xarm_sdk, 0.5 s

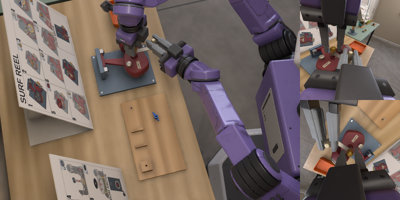R 513 -255 118, 1 0 -100, 53 85 1, 26. L 452 -266 122, 63 -76 -17, -77 -64 0, 17. Base. Camera 491 477 1321, -1 -42 -91, -100 8 -3
right.set_servo_cartesian([512.6, -255.4, 118.3, 179.7, 0.1, 147.8])
right.set_gripper_position(239)
left.set_servo_cartesian([452.2, -265.8, 122.2, 179.3, -80.0, -49.4])
left.set_gripper_position(149)
base.move(0.0, 0.0, 0.0)

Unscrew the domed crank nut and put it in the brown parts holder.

right.set_servo_cartesian([512.1, -256.1, 117.7, 179.8, 0.0, 78.9])
left.set_servo_cartesian([452.2, -265.8, 122.2, 179.3, -80.2, -49.4])
left.set_gripper_position(0)
base.move(0.1, 0.0, 0.0)
